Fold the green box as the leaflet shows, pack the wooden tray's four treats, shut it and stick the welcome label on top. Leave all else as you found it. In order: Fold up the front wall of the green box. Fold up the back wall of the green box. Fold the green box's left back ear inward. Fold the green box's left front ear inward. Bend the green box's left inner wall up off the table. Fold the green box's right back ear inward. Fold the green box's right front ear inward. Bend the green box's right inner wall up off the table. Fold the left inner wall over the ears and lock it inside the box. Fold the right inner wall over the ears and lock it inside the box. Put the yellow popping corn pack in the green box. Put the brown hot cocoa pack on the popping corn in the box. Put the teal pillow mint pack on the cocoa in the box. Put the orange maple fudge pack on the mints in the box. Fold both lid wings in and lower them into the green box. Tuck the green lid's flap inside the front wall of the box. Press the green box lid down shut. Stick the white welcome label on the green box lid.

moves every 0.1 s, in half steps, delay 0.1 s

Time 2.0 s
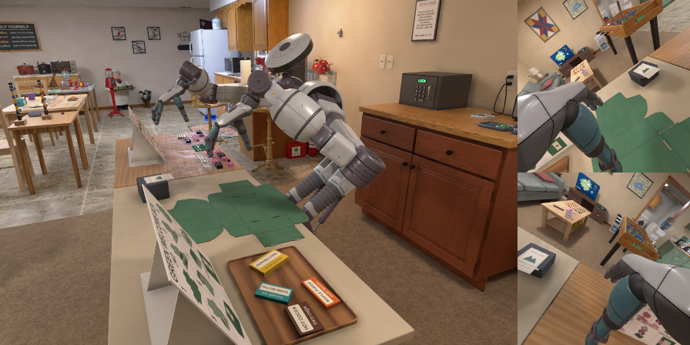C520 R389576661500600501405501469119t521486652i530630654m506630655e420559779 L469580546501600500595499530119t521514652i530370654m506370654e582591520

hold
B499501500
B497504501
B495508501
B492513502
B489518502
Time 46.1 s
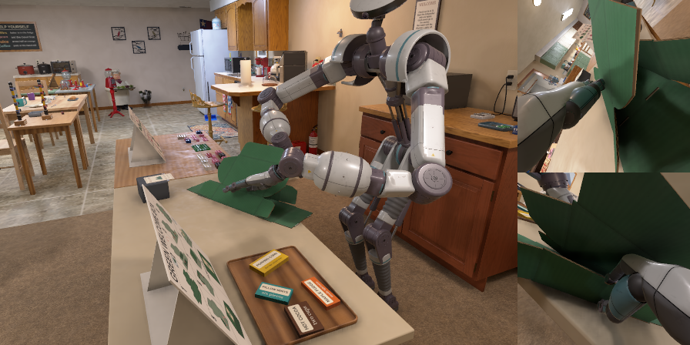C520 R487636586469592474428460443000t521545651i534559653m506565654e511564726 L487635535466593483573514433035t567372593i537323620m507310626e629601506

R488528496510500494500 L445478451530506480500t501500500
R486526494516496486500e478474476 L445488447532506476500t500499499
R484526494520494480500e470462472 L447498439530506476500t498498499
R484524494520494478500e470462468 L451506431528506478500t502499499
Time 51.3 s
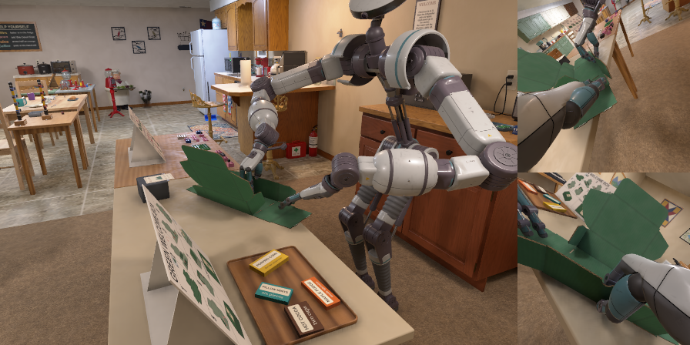C520 R485637585492599490436487424000t522543652i534560654m506561652e502549720 L549640520500600500577500436035t572372592i538323619m506311625e679577487

L577506577
L565506585
L535506582
L497504572
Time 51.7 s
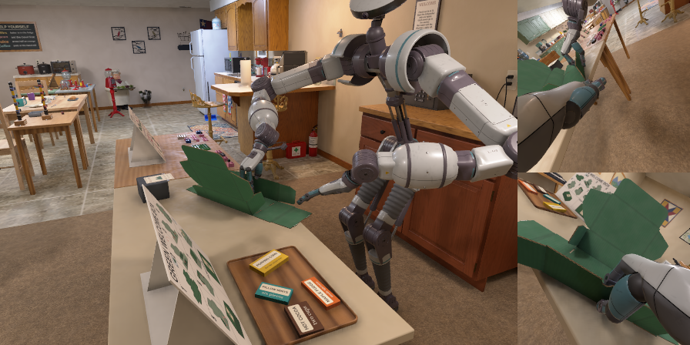C520 R485637585492599490436487424000t522543652i534560654m506561653e502549720 L564641535500600500577500436035t572372592i538323619m506311625e690573489

L447504539
L418506505
L422504467
L441502443m500501502
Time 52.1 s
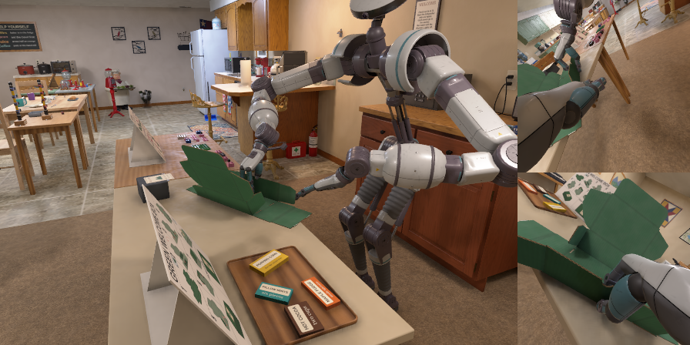C520 R485637585492599490436487424000t522543652i534560654m506561653e502549720 L554641541500600500576500436035t572372592i538323619m506311625e679583492

L447500437
L437502449
L424502475m498499499
L418502499m497498498
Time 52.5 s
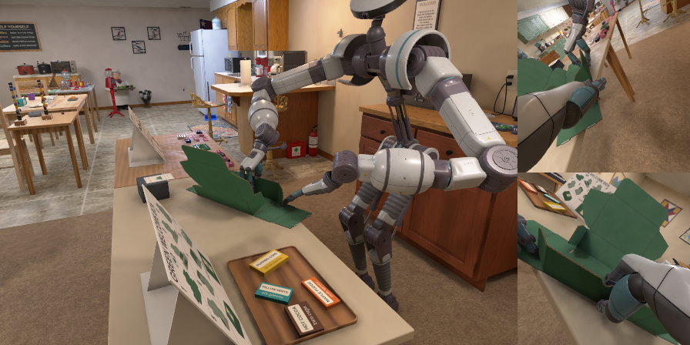C520 R485637585492599490436487424000t522543652i534560654m506561653e502549720 L543641530500600501576500435034t572372592i538323619m508312628e668586491

L424502525
L431500541
L443500557e440542533
L455500561m499499499
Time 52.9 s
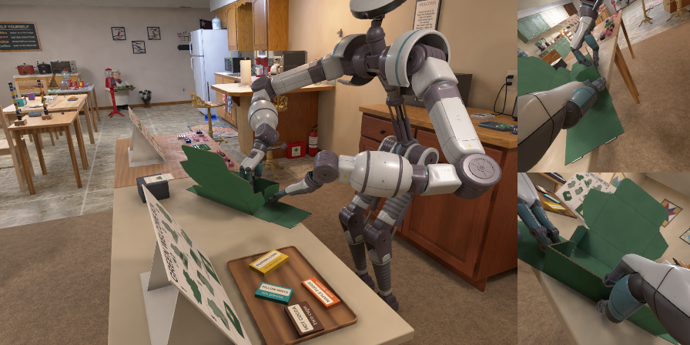C520 R485637585492599490436487424000t522543652i534560654m506561653e502549720 L528641536500600500576500436035t572372592i538323620m505310626e654594497

L473502544m501500500
L492502514
L510504472
L527504444
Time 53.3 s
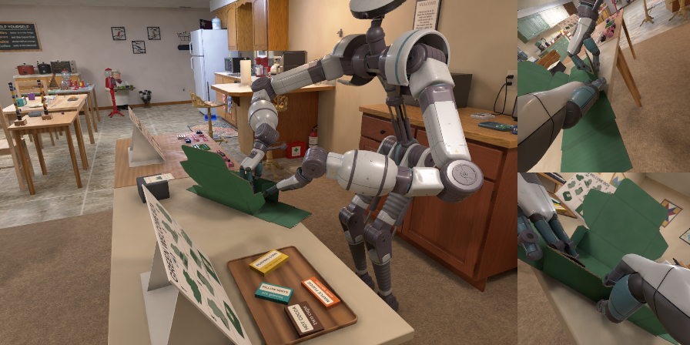C520 R485637585492599490436487424000t522543652i534560654m506561653e502549720 L524641543500600500577500436035t572372592i537323619m506310626e651596499

L545502433
L553502445
L536502466
hold
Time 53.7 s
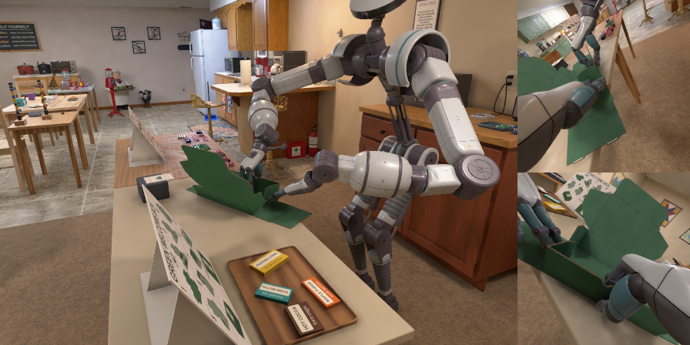C520 R485637585492599490436487424000t522543652i534560654m506561653e502549720 L533641531500600500577500436035t572372592i538323619m506310626e662590493

L498502498
hold
L498502500
R496522504504500498500e494494490 L514496486
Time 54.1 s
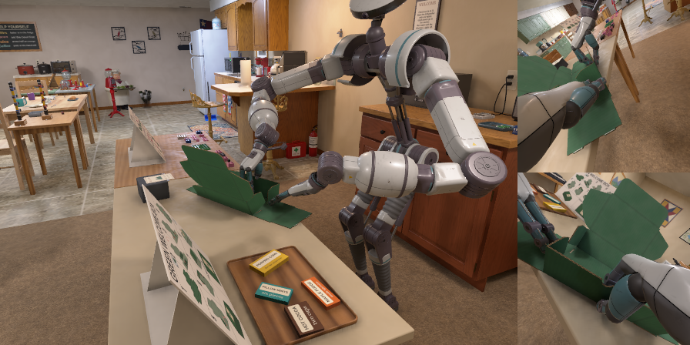C520 R485637585492599490436487424000t522543652i534560654m506561653e502549720 L534641530500600500577500436035t572372592i538323619m506310626e662590493

R496522502510498494500e488484480 L544486463
R494520502514498490500 L559480435500502500500
R496520500516498488500 L551482419500508500500
R496520502512500490500 L523490410500514498500
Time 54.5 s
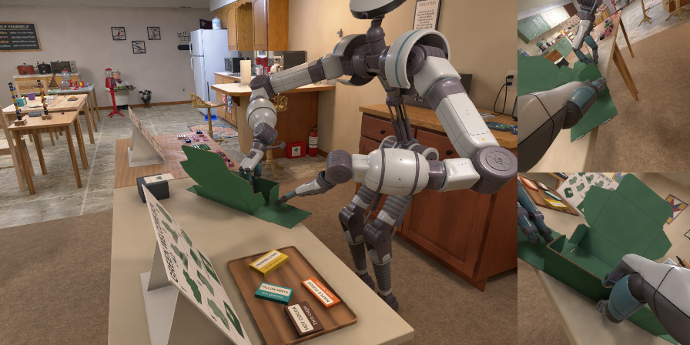C520 R485637585497600495436494424000t522543652i534560654m506561653e499544716 L543638522499600500576500435035t572372592i538323619m506310626e672580488

R496520504508500494500 L491498404500518498500
L469504402500522498500
L461506401500524498500
L459506403500524498500
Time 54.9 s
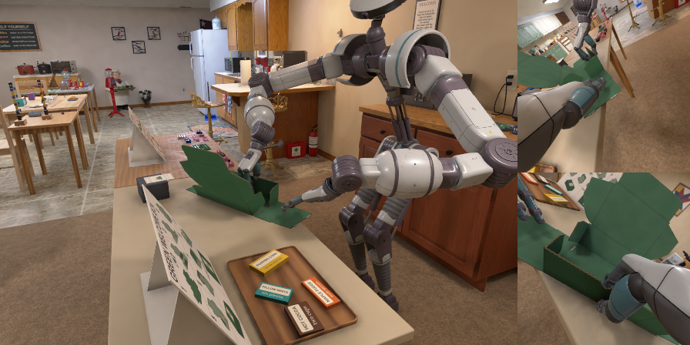C520 R485637585500600499435499424000t522543652i534560654m506561653e498543715 L541637503499600500566501425035t572372592i538323619m506310626e664578485

L459506405500524498500
L461506403498524498500
L461506403498522498500
R498502504 L461506403498522498500
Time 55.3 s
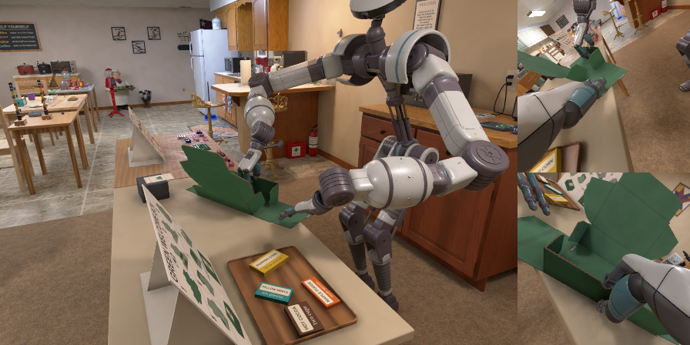C520 R485637585500600499435499424000t522543652i534560654m506561653e498543715 L533638483500600501552501415035t572372592i538323619m506310626e647579484

R494472504 L459506403498524500500
R494444498502504500500e492466502 L469506426498520500500
R498430490500514500500e490466494 L484506464
R508444486500524500500e490484482 L498510492
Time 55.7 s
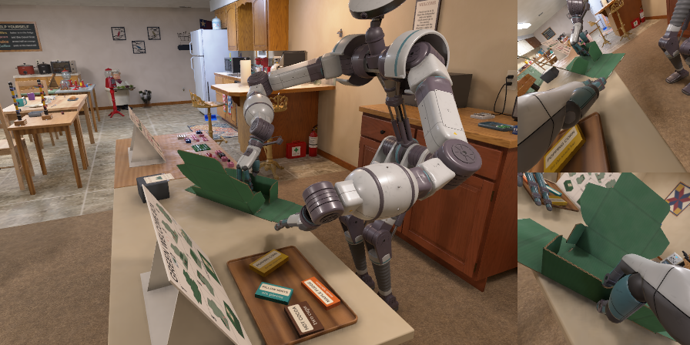C520 R484630585500600500433500425000t522543652i534560654m506562653e497538715 L525639466499600502539502408035t572372592i538323619m506310626e632577484

R512464484500530500500 L502510502
R512478482500534500500 L498510502
R510488480502536500500 L498510504
R512490480502536500500m501490495 L498512504
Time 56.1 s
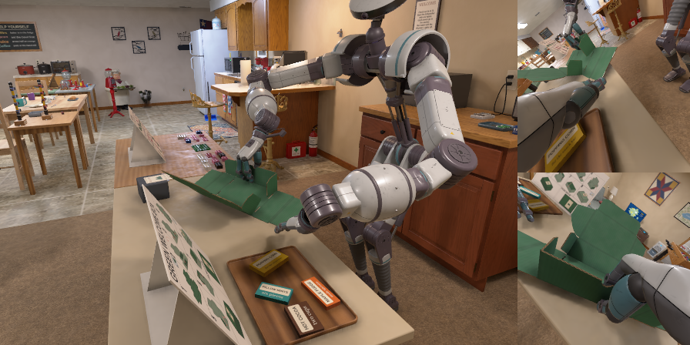C520 R486622582500600499419500441000t521543652i534559653m506563653e496541709 L526641466500600501539501408035t572372592i538323619m506310626e631577485

R514490480500536500500e495514452 L500510502
R512492486500528500500 L494506512
L486502532
L479502550
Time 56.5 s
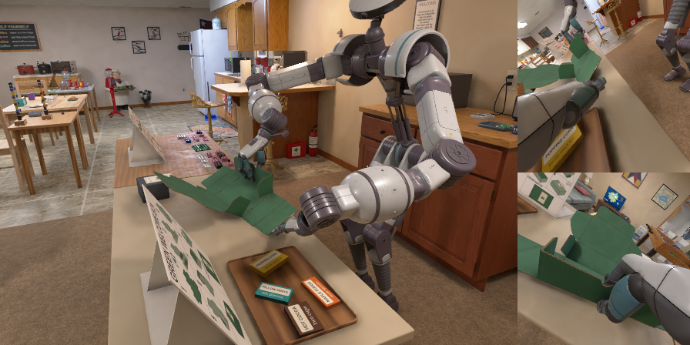C520 R488620578500600500408500460000t521544652i534559653m507563653e495543702 L525642468500600501539501408035t572372592i538323619m506310626e631578485

R500502500500500500500 L475502556
R502514500 L479500544
R504536502 L490500526
R506556502 L496498512500500500500m500499498
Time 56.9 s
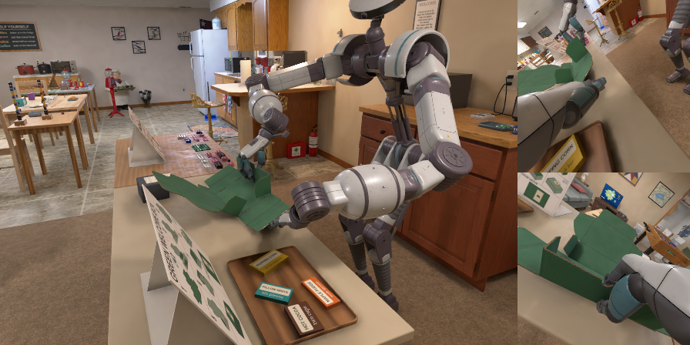C520 R488622579500600500408500461000t522543652i534560654m507562653e496544701 L521642477500600500539500408035t572372592i538323619m506311627e630581487

R508564502e508530496 L498498506
R506564502e508528494 L498498506
R504562504e510528496 L498498506
R504550502 L496480510
